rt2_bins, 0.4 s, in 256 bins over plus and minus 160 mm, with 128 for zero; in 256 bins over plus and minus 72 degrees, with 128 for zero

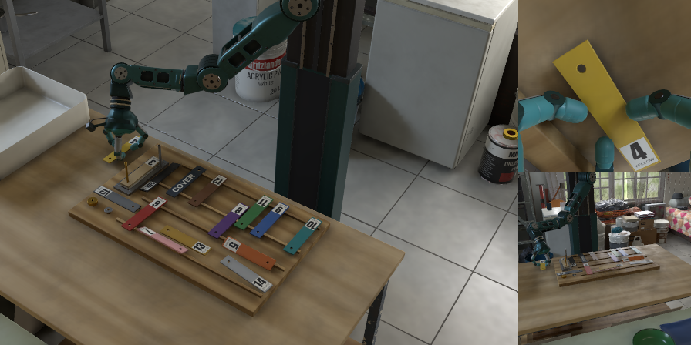R 363 -418 12, -1 0 -100, -92 -39 0, 39, tips 0 -27 136, 27 15 136, -22 13 135. Base. Camera 1652 707 1326, -69 -35 -64, -48 88 3

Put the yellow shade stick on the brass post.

0 128 128 190 128 128 128 214 128 128 128 128 128 128 128 128 128 128 128 128
